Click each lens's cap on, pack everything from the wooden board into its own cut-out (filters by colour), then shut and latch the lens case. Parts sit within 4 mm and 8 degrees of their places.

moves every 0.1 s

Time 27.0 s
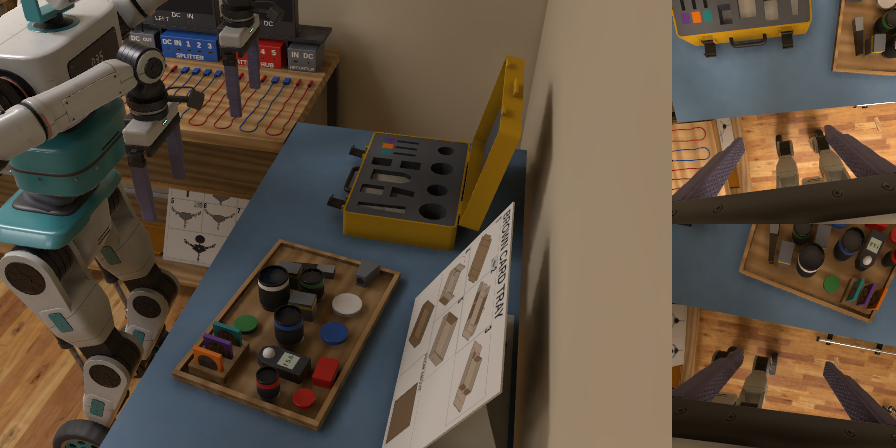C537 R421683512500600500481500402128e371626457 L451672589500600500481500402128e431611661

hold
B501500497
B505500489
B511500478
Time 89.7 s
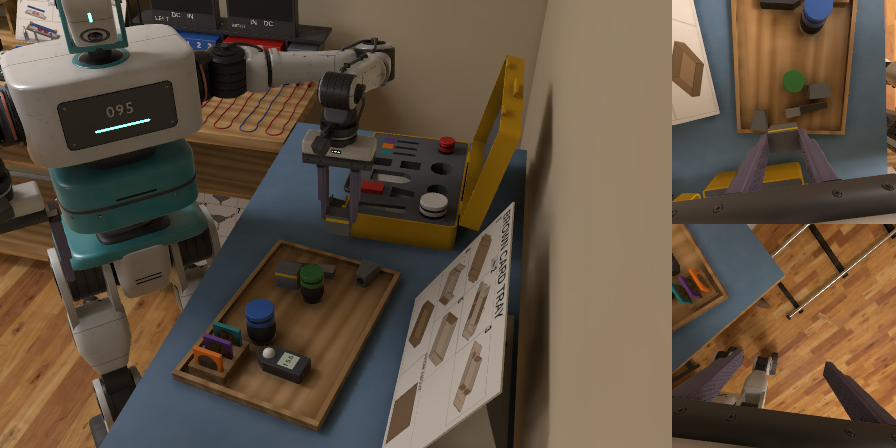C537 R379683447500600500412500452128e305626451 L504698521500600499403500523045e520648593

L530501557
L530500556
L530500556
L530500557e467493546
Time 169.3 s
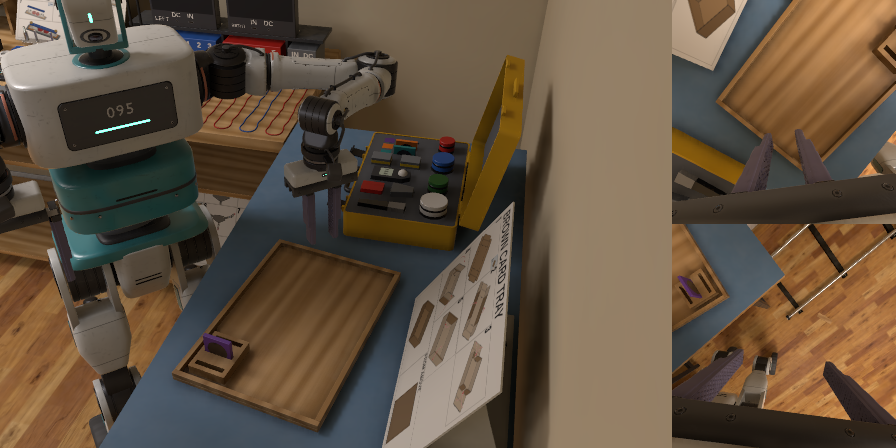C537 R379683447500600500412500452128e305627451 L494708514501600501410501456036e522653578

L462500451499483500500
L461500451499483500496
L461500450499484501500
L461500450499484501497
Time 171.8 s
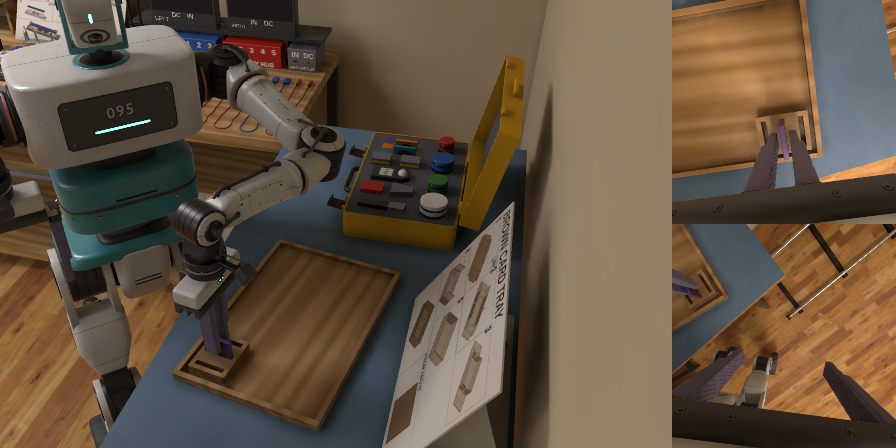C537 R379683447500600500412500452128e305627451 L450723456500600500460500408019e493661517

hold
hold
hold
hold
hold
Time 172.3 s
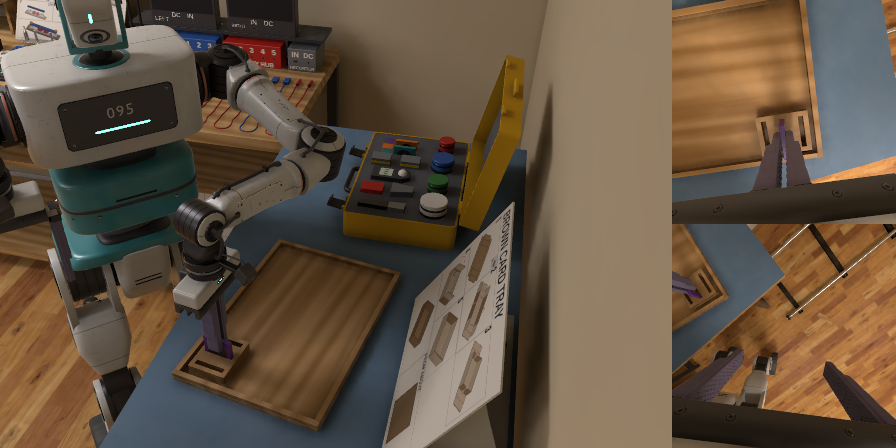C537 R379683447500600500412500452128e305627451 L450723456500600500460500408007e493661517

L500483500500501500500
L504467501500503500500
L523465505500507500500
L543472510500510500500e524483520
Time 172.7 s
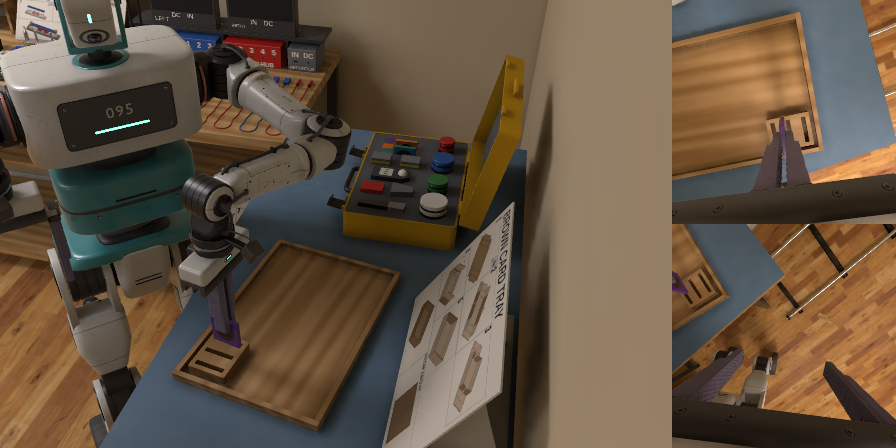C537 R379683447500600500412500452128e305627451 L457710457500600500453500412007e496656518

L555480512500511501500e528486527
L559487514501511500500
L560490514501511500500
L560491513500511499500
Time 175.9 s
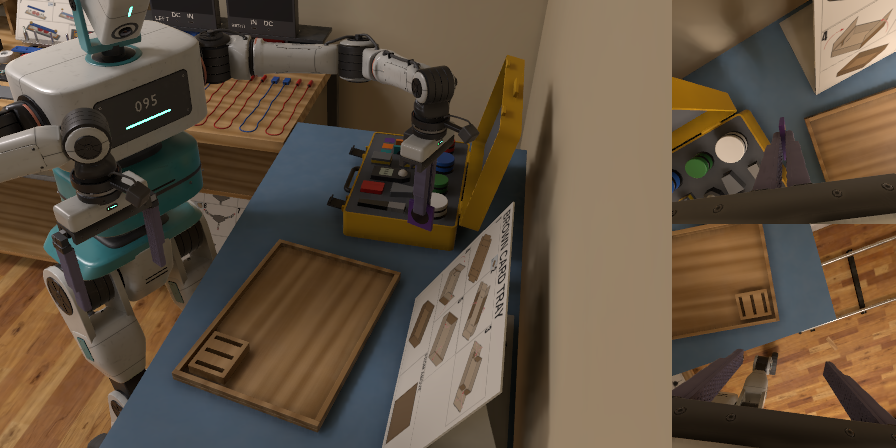C537 R420683452500600500436500423128e346627430 L544698528500600500446500416007e512648590

L500500501 B500500577
B500500577
B500500576
L500500500501500500500 B500500573
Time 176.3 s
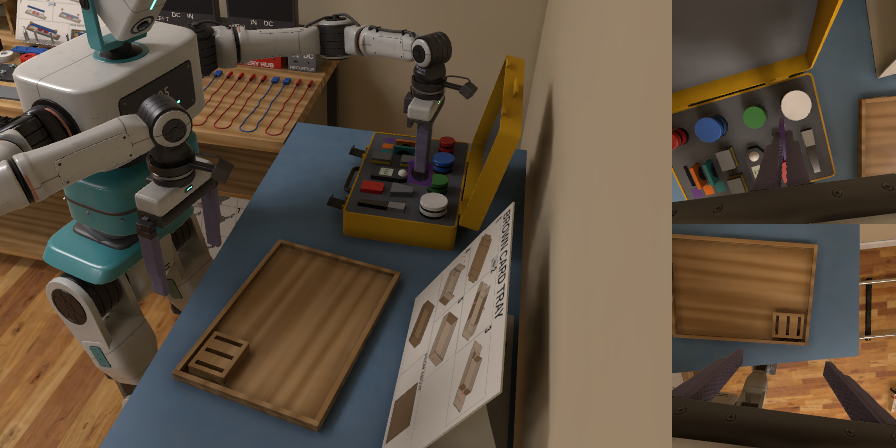C537 R444683464500600500456500410128e377627424 L547698567500600500468500405007e501648620

B500500569
L500499499 B500500563
B500500556
B500500549
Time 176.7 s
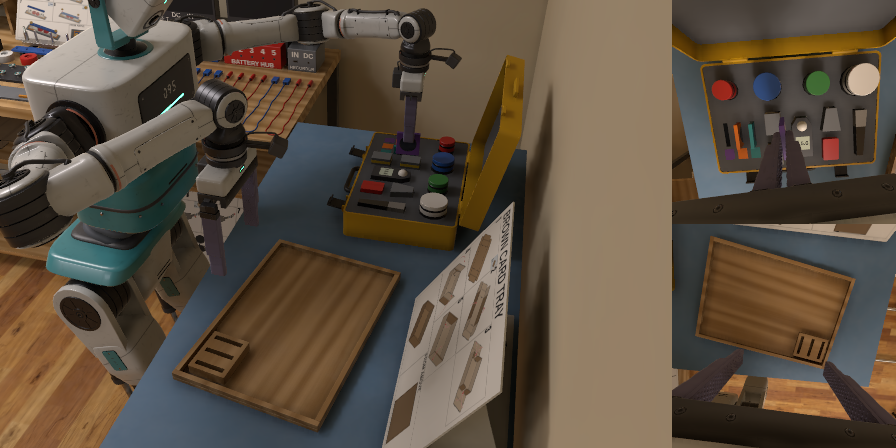C537 R459683475500600500472500404128e404627425 L543698594500600500484500401007e486648641

R499500499 L500500499 B500500540
B500500531
L500500499 B500500521
B500500510
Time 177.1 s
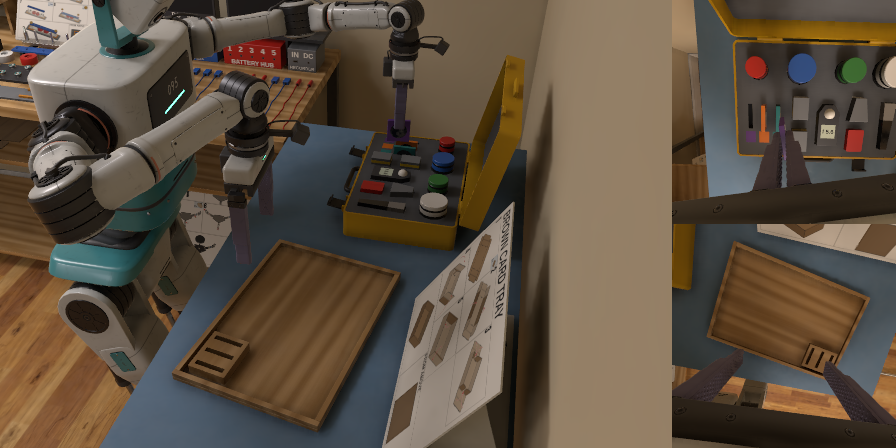C537 R467683483500600500482500402128e417627427 L538698610500600500495500400007e477648650

R500500499 L500500498
hold
hold
hold
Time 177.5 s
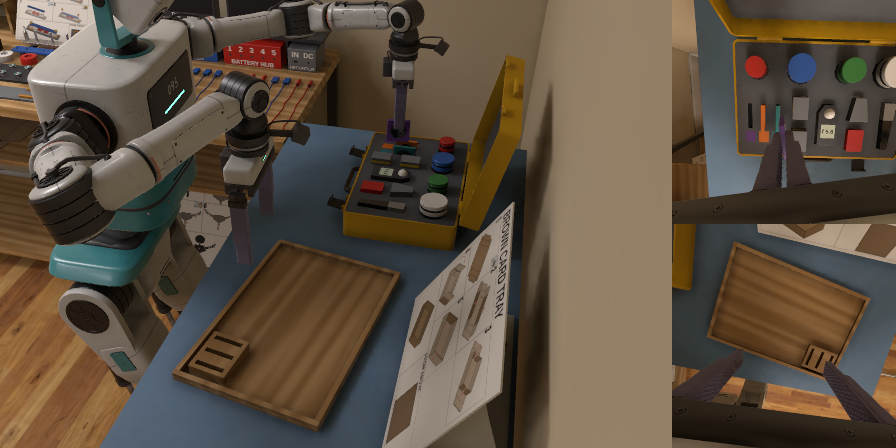C537 R467683483500600500482500402128e417627427 L538698610500600500495500400007e477648650

L501500502
L506501510500504500500
L512503521500507500500
L517507531500509500500
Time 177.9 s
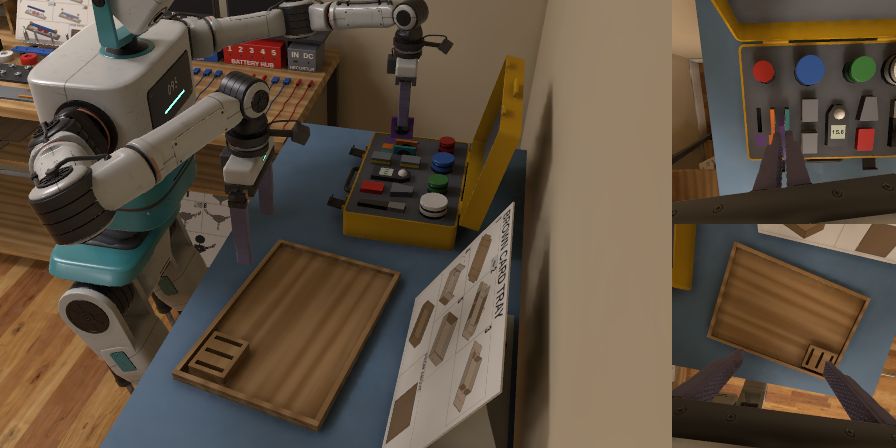C537 R467683483500600500482500402128e417627427 L542699616499600500487500401007e477647650

L520511535500510500500
L514516525500508499500
L506519511501506499500
L502513504
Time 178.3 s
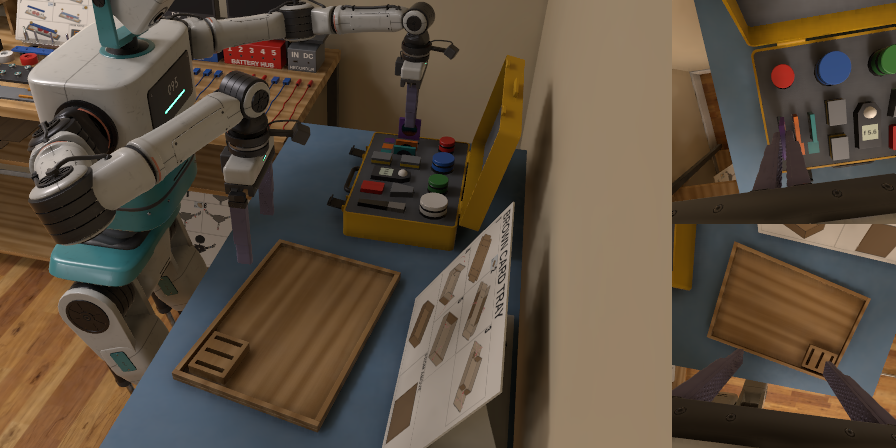C537 R467683483500600500482500402128e417627427 L547706625499600500476500403007e477650651

hold
hold
hold
L499504502
L499509504500499500500
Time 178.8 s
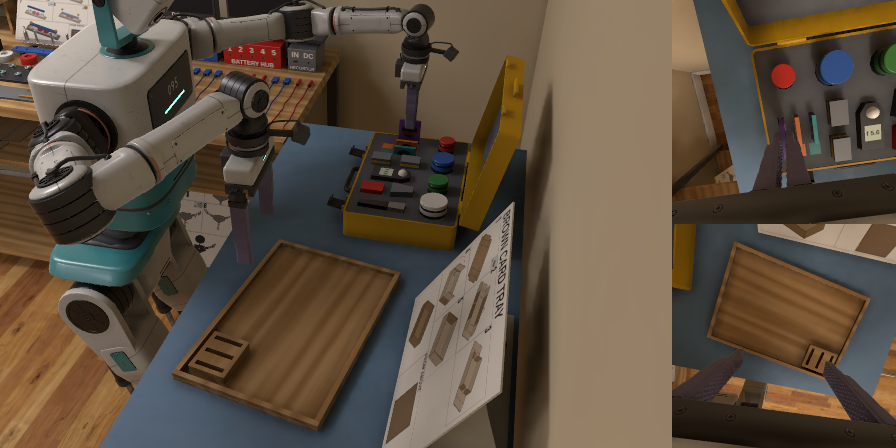C537 R467683483500600500482500402128e417627427 L547707626500600501476500403007e477650651

L499511504
L499512502
L500515500
L500518500
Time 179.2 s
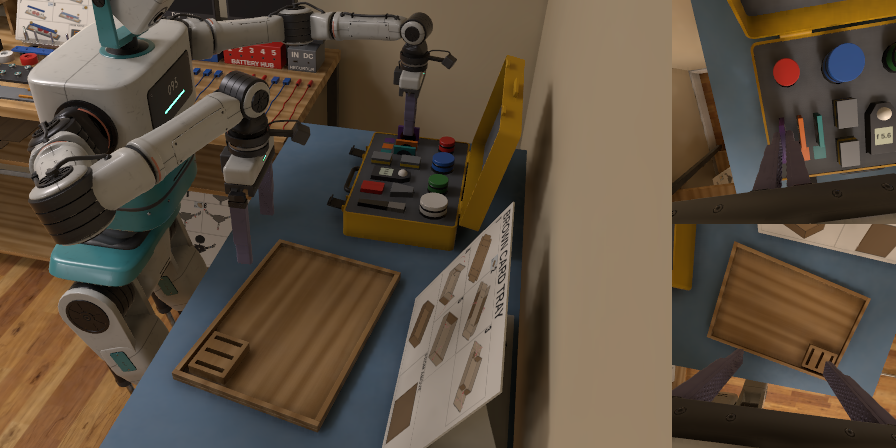C537 R467683483500600500482500402128e417627427 L546713627500600500477500403007e476653652

L500516500
L500511500
L500505500
hold
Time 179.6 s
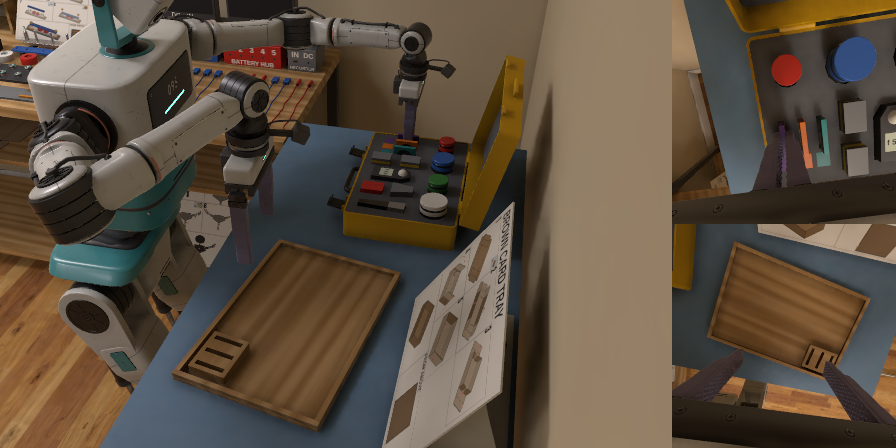C537 R467683483500600500482500402128e417627427 L546718627500600501477501403007e476655652

hold
L500502500500500500510
L500502500500500500509
hold
hold
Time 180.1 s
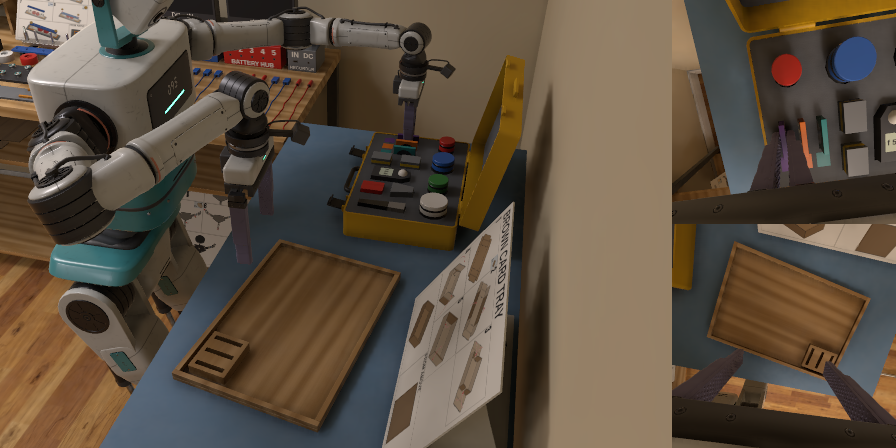C537 R467683483500600500482500402128e417627427 L546718627500600500477500403016e476655652

hold
hold
L500496500
L500483500e500489501
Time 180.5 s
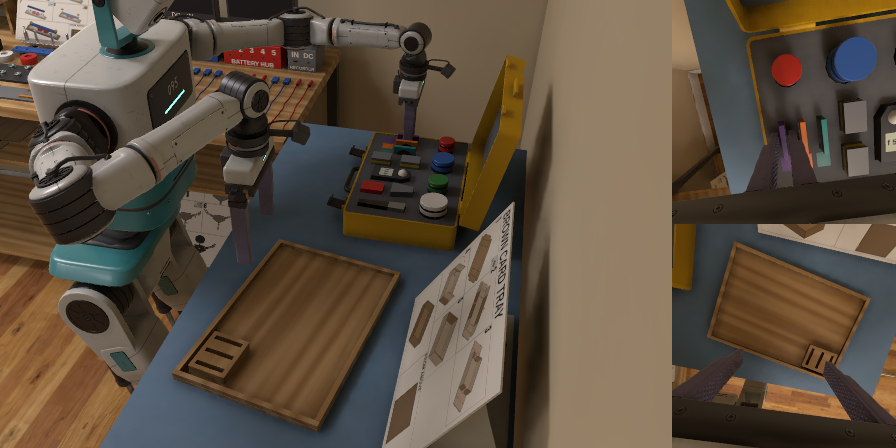C537 R467683483500600500482500402128e417627427 L546717627500600500477500403016e476655652

L501468498500500500507
L508459491499500496500
L515456482498500491517
L521457475497500488500
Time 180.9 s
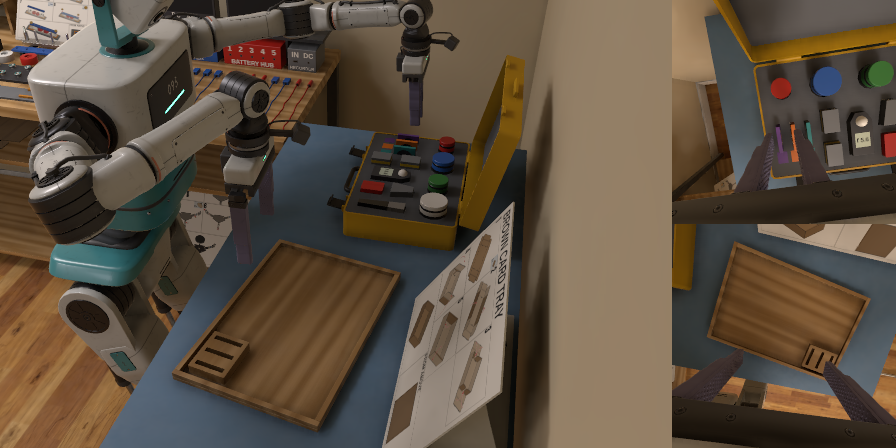C537 R467683483500600500482500402128e417627427 L551699621509600498477501403033e477648651

L525459471496500486510
L526461469496500484500
L526461469496500484510
L526460469496500484500e505484490
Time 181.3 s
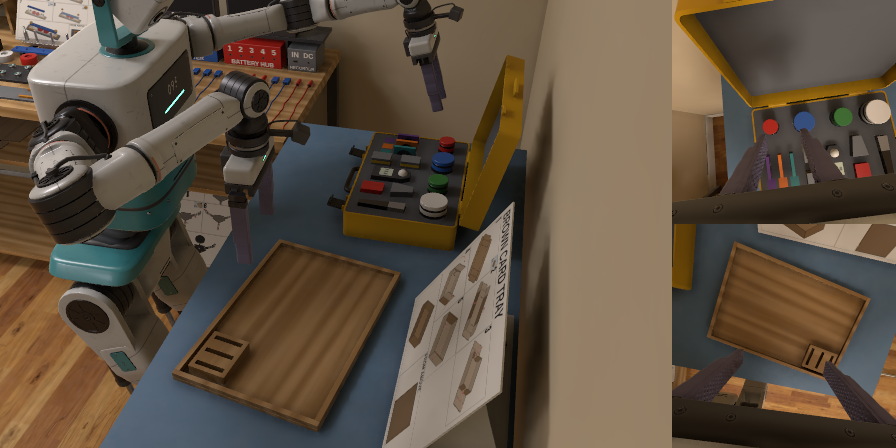C537 R467683483500600500482500402128e417627427 L562681607532594492477500403053e478643648

L526460469497500484510
L526460469497500484500
L527461469496500484510
L527460469496501484500
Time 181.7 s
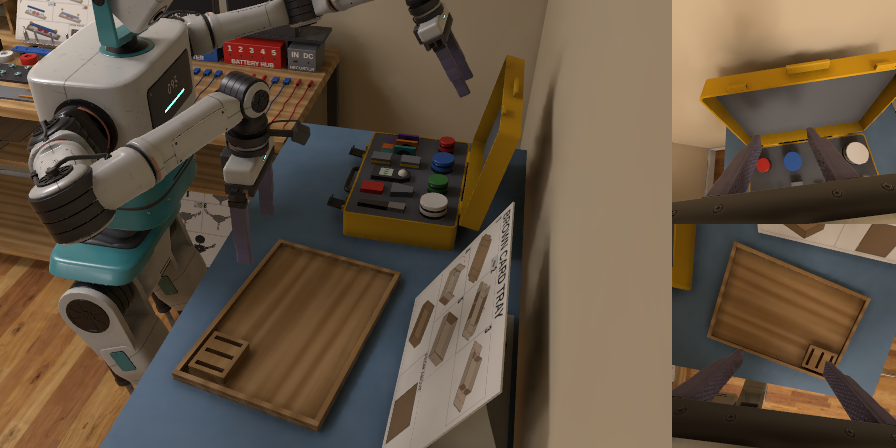C537 R467683483500600500482500402128e417626427 L574663593554583488477500403073e481637641

L527460469496501484510
L528461469496500484500
L530466469496500484503
L537482473497500487500
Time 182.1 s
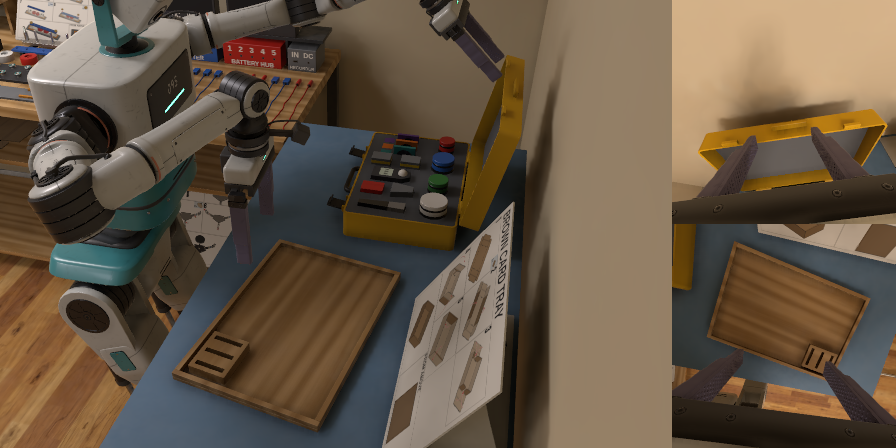C537 R467683483500600500482500402128e417626427 L585648581570570483477500403086e483633632

L542499479498500492500
L536509486
L527512492
L518511497
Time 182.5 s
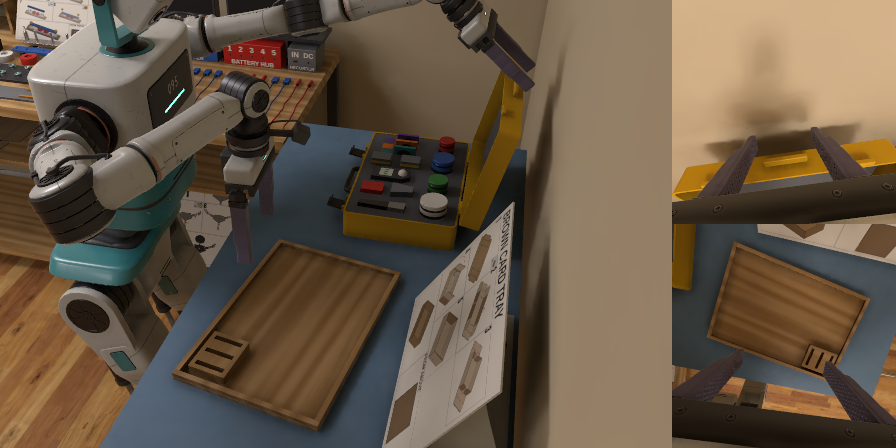C537 R467683483500600500482500402128e417626427 L601650574574565482476500403086e484631612

L508507499
hold
hold
hold
hold
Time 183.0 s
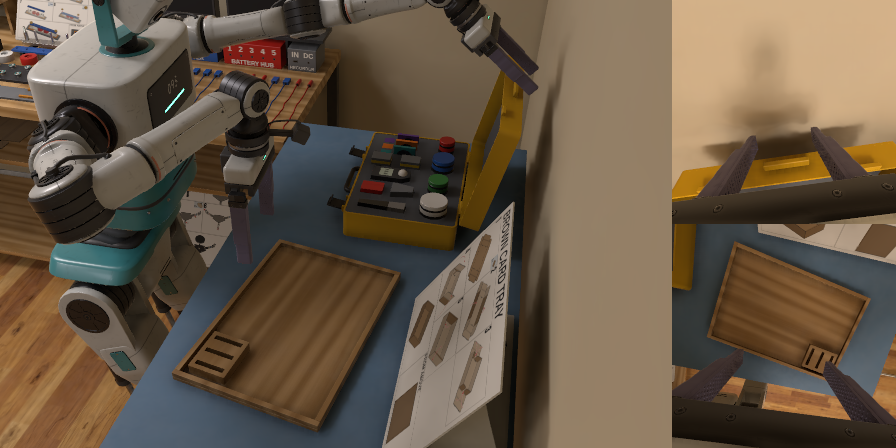C537 R467683483500600500482500402128e417626427 L603652574574565482477500403086e484631607

L502511501
L502519501
L494516503501500502500
L483506505501500505500
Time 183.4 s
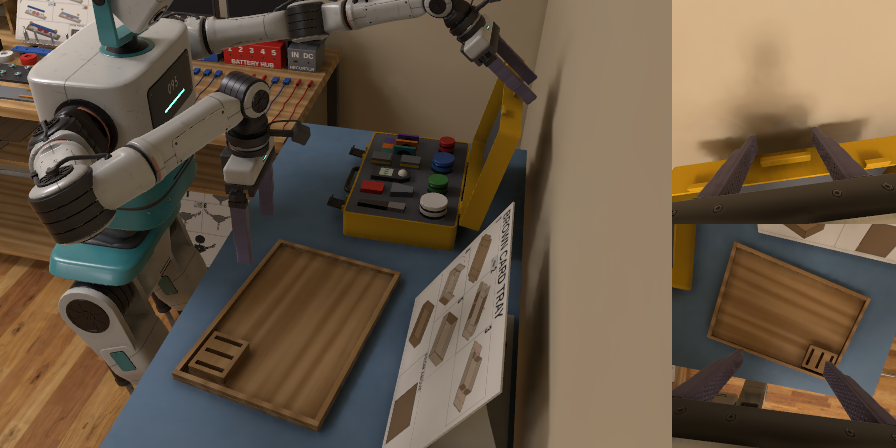C537 R467683483500600500482500402128e417626427 L602658574573566483477500403086e485635612

L474497507502500508500e498495521
L467495508503500511500e496490518
L465497509503500512500e497491515
L465498509503500512500e497492513
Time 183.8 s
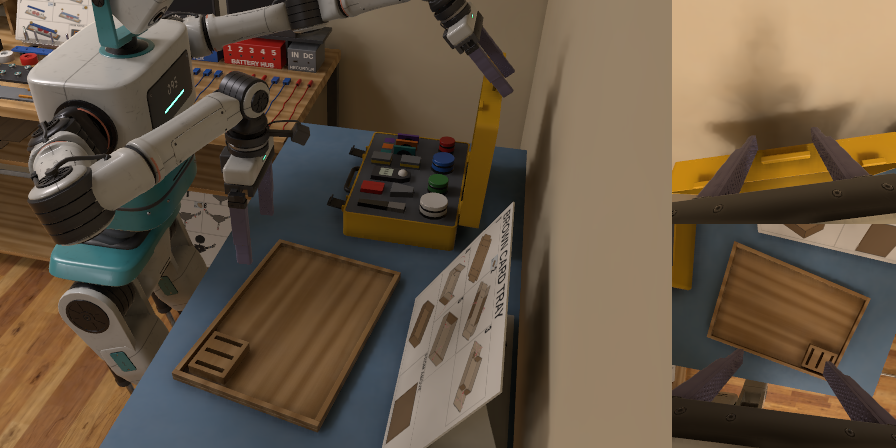C537 R467683483500600500482500402128e417627427 L589655578564575485477500403086e484632621

L465501508503500512500e497493512
L468501508502500511500
L475497506502501509500
L481493505502500507500
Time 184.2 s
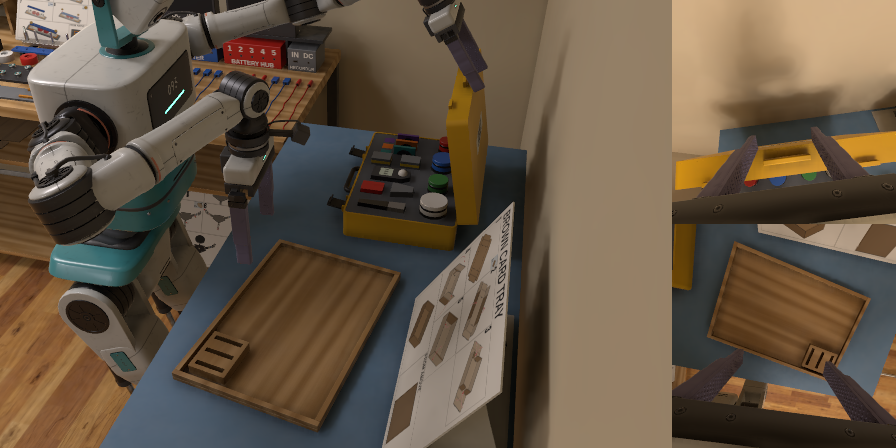C537 R467683483500600500482500402128e417627427 L576654581553584488477501403086e483629625

L483494503501500508500
L484499503502500510500
L484504503502500510500
L484506503502500510500
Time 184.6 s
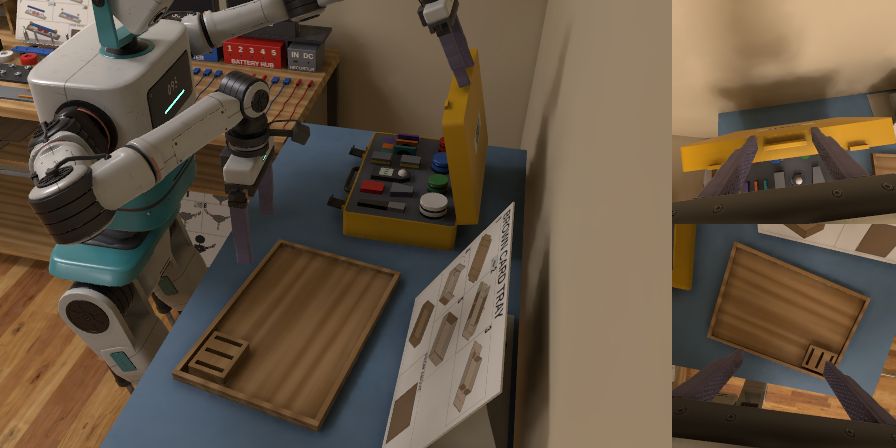C537 R467683483500600500482500402128e417627427 L568653582541591490477500403086e483626622

L487507504502500509500
L491507502502500506500
L496505501501500503500
hold
